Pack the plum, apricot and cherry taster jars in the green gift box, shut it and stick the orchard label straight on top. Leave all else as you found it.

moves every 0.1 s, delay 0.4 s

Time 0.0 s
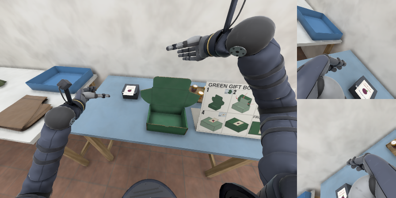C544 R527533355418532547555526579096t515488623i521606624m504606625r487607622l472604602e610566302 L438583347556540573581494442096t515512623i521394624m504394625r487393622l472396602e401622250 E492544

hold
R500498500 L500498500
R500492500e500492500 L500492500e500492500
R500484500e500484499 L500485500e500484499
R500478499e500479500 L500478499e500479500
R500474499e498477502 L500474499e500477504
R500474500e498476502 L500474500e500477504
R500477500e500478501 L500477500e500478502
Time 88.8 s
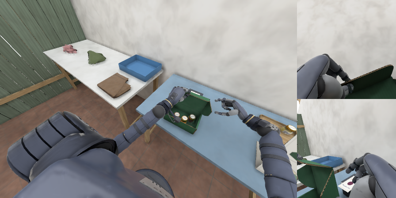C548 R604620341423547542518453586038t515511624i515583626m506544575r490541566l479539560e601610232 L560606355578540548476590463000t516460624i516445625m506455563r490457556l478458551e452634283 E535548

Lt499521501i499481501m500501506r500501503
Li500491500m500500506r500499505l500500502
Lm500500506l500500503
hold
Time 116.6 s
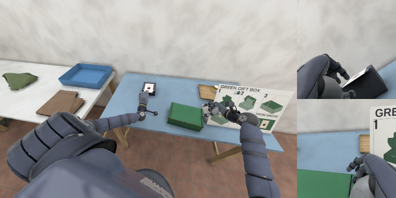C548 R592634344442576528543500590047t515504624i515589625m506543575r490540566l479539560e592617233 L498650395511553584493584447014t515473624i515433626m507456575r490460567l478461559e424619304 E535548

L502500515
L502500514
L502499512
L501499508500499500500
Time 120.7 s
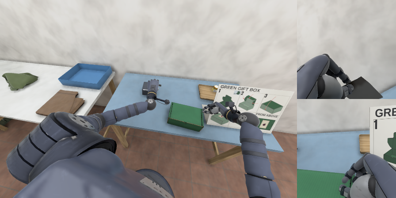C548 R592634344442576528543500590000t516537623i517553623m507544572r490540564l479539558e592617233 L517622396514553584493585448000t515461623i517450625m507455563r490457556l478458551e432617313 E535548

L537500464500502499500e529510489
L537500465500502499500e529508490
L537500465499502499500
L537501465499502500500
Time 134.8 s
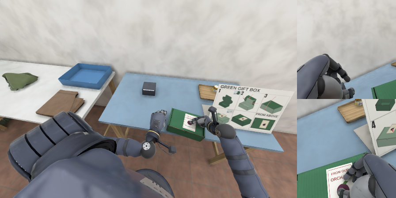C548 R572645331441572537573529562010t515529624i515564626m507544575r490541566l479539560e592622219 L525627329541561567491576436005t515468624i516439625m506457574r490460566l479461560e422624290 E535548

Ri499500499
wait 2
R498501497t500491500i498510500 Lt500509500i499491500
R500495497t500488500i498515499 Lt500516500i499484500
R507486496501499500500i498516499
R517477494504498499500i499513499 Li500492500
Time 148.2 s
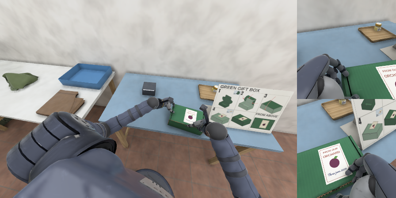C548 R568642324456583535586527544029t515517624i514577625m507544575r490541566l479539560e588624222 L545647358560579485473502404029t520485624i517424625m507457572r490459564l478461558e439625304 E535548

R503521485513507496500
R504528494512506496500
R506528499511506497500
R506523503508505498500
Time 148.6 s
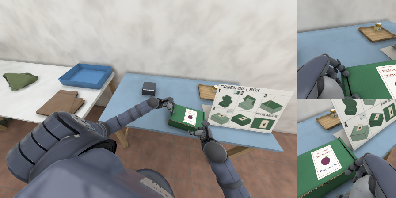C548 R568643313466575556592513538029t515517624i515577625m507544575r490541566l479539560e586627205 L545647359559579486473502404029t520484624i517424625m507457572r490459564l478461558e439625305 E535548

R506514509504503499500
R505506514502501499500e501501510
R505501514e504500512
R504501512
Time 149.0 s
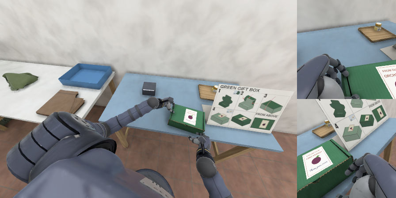C548 R570653310476566571595502531029t515517624i515577625m507544575r490541566l479539560e578630191 L545647358559579486473502404029t520484624i517424625m507457572r490459564l478461558e439625305 E535548

R504500511
R504500513
R503500514
R502500513
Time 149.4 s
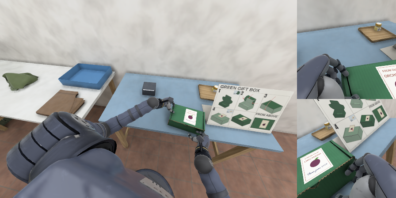C548 R573655315478564574596500529028t515517624i515576625m507544575r490541566l479539560e577630193 L545647358559579486473503404029t520485624i517424625m507457572r490459564l478461558e439625304 E535548

R503500511
R502500509i501502500
R501500507
hold
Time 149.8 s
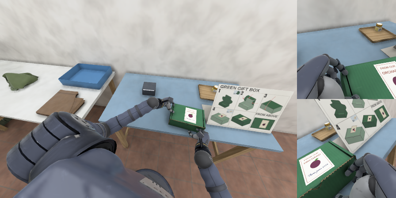C548 R574655319478564574596500529028t515517624i514576625m507544575r490541566l479539560e577631197 L545647359560579487474503403032t520485624i516420625m507457572r490459564l478461558e439625304 E535548

Lt496503500
hold
R499500502t500496500i502507501 L501508499l500500501
R498500499t500487500i502517501 L501507499t496504500i499498500m500500501r500501501
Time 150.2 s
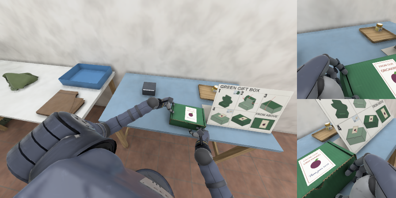C548 R575655321478564574596500529028t515517624i514576625m507544575r490541566l479539560e577631200 L545647359560579487474503403034t519486624i516418625m507457572r490459564l478461558e439625304 E535548

R497499494i503519500 L501505499t496507500i499495500
R499497488i502517499 L500502499t496509500i499493500m500500502r500500502l501500501e498497504
R503494485i501511498 L500499499t495509500i499493500
R513488484i499498500e517492485 L500495500t495508500i499493500
R522481484i498493500 L499491501t495507500i499496500
R528476485i498492501 L496485501i500499500
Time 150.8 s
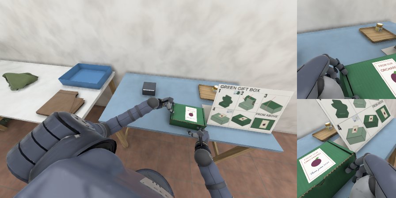C548 R574655320478564574596500529044t515507624i516588626m507544575r490541566l479539560e577631198 L545647359559579487474503403035t519487624i516418625m507457573r491460565l478461559e440625304 E535548

R528476486 L492480501t499500500i500501500
R524480489 L484478501t501498500
R517485492 L476477500t502497500
R509492496 L470476499
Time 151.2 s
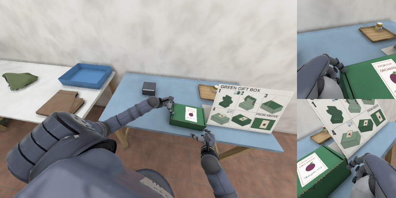C548 R578651313478564574596500529051t515504624i516595625m507544575r490541566l479539560e583628191 L545645358559580486474502403047t516496624i515410625m507457574r491459566l479461560e439624305 E535548

L468477498
R500500500 L473481499
L480486499
L490492499
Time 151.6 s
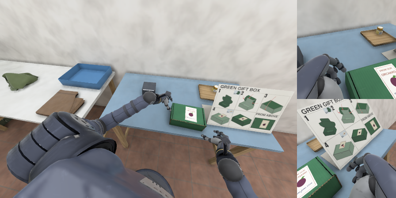C548 R589641308478564573596500529048t515504624i515589626m507544575r490541566l479539560e591623186 L539637359559580486474502403049t514497624i515410625m507457574r491459566l479461560e433621307 E535548

hold
hold
hold
hold
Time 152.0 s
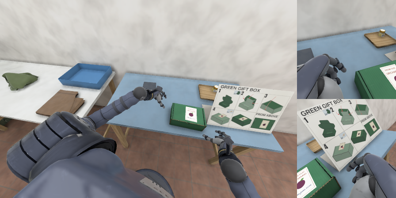C548 R590640307478564573596500529048t515504624i515589626m507544575r490541566l479539560e592622186 L526627358559580486474502403047t515496624i515410625m507457574r491459566l479461560e422616308 E535548

hold
hold
hold
hold
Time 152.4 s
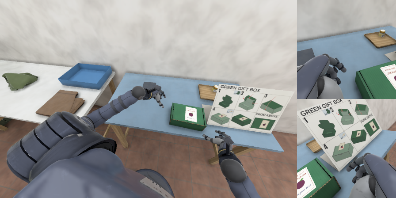C548 R590640307478564573596500529048t515504624i515589626m507544575r490541566l479539560e592622186 L525626358559580486474502403047t515496624i515410625m507457574r491459566l479461560e421615308 E535548

hold
hold
hold
hold
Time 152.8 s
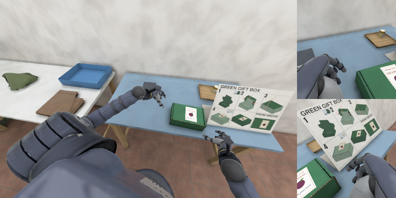C548 R590640307478564573596500529048t515504624i515589626m507544575r490541566l479539560e592622186 L525626358559580486474502403047t515496624i515410625m507457574r491459566l479461560e421615308 E535548

hold
hold
hold
hold
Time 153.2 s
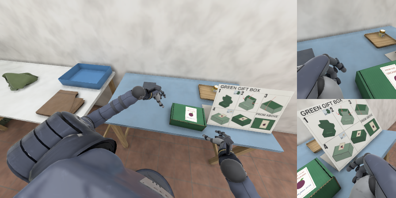C548 R590640307478564573596500529048t515504624i515589626m507544575r490541566l479539560e592622186 L525626358559580486474502403047t515496624i515410625m507457574r491459566l479461560e421615308 E535548

done
